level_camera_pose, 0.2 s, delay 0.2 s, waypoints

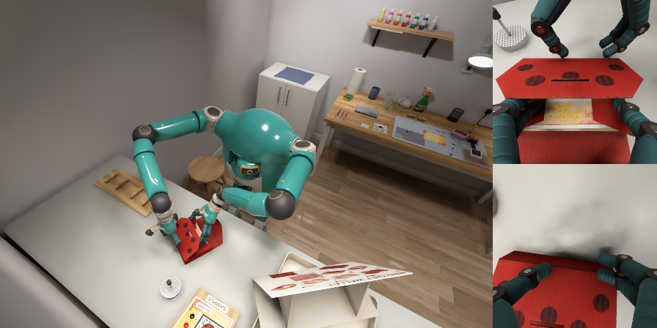R -253 938 513, 3 100 -5, -69 5 72, 59, tips 0 -39 137, 12 37 138, -12 37 138. L -164 936 548, -55 75 -35, -51 3 86, 101, tips 0 61 145, 12 -56 147, -12 -57 147. Base. Camera 981, 5 68 73, 100 -7 0
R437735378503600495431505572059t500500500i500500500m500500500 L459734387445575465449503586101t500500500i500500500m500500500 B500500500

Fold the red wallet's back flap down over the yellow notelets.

R438733379503600496432506573055t500501500m500492499 L459736386447576462448507585100t500496501i500499500m500499500
